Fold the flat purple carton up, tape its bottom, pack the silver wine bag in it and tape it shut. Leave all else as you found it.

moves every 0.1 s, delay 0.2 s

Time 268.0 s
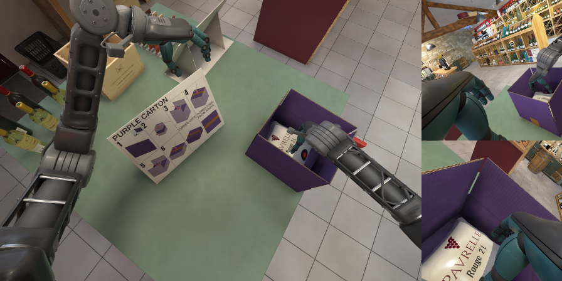C568 R582665317495599490552511584093t515494624i521602625m504601625r487602622e623602225 L487594342532594496412529463069t515495624i521411625m504412625r487411622e411613279 E508569

R499501500
hold
R500499500
R500495500501500500500
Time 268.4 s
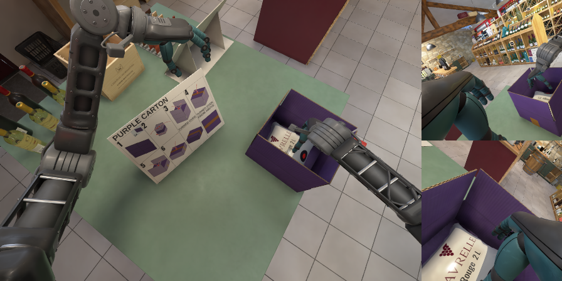C568 R582662317496599491554510584096t515490623i521603625m504604625r487604622e623601225 L487594342532595496412529463069t515495624i521411625m504412625r487411622e411613279 E508569

R501482502502501499500
R502469504503503498500
R502463505504503498500
R502461504504503498500
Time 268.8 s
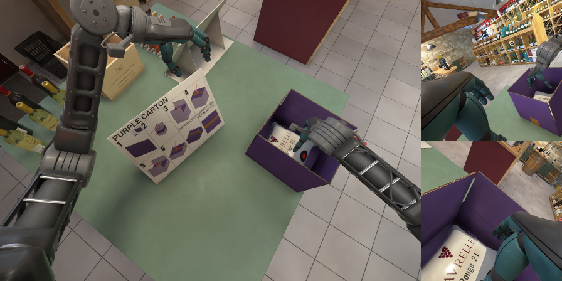C568 R582657318496600493555508583096t515490623i521603625m504604625r487604622e624600226 L487594342532595496412529463069t515495624i521411625m504412625r487411622e411613279 E508569

R500455501504504497500
R499453500504505497500
R499462500504504497500e502489507
R500475499
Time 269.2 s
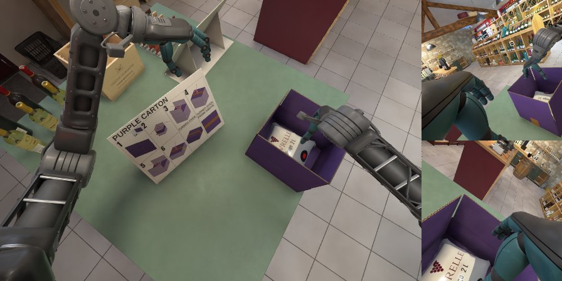C568 R582638319500600500560500580096t515490623i521603625m504604625r487604622e625596228 L487594342532595496412529463069t515495624i521411625m504412625r487411622e411613279 E508569

R500489499501501499500
R500497500
hold
hold
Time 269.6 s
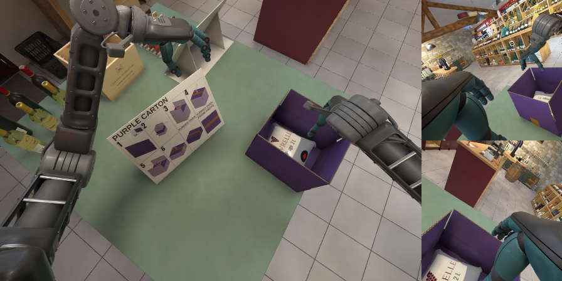C568 R583629319502600503562496578096t515490623i521603625m504604625r487604622e626594229 L487594342532595496412529463069t515495624i521411625m504412625r487411622e411613279 E508569

hold
hold
R499501500
R499501499
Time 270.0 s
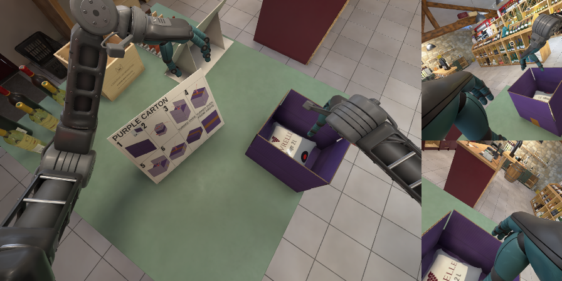C568 R583629319502600503562496578096t515490623i521603625m504604625r487604622e626594229 L487594342532595496412529463069t515495624i521411625m504412625r487411622e411613279 E508569

hold
hold
hold
hold
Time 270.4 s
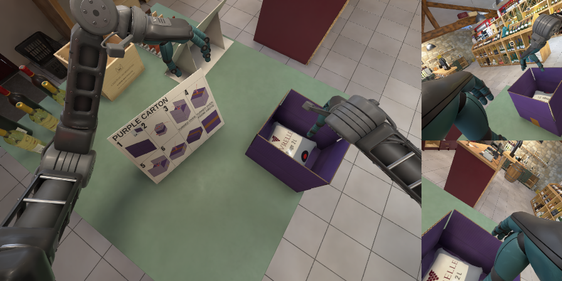C568 R582629319502600503562496578096t515490623i521603625m504604625r487604622e626594229 L487594342532595496412529463069t515495624i521411625m504412625r487411622e411613279 E508569

hold
hold
hold
hold
